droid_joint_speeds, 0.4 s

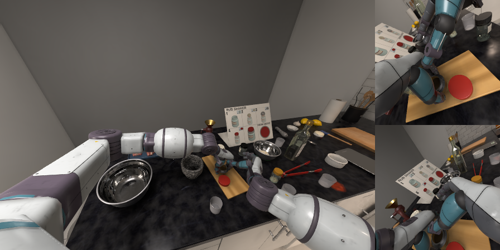R joints 63 45 -78 121 -8 -68 155, 695 -45 1046, 62 65 -45, 72 -69 1, 96, tips 21 0 154, 30 116 155, 6 116 155. L joints 80 39 -86 101 56 -50 26, 689 20 941, 0 1 -100, -73 68 0, 62, tips 22 -17 153, 30 -97 154, 6 -100 154. Torso joints 551. Base. Camera 136 33 1554, 80 31 -51, 37 -93 0

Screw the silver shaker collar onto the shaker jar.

[-0.01, 0.00, 0.00, -0.01, 0.00, 0.00, 0.00, 0.20, 0.000, 0.000, 0.000, 0.000, 0.000, 0.000, 0.000, 0.000, 0.000, 0.12, 0.03, 0.08, 0.13, 0.06, -0.20, 0.14, 0.60, 0.000, 0.000, 0.000, 0.000, 0.000, 0.000, 0.000, 0.000, 0.000, 0.002, 0.000, 0.000, 0.000]
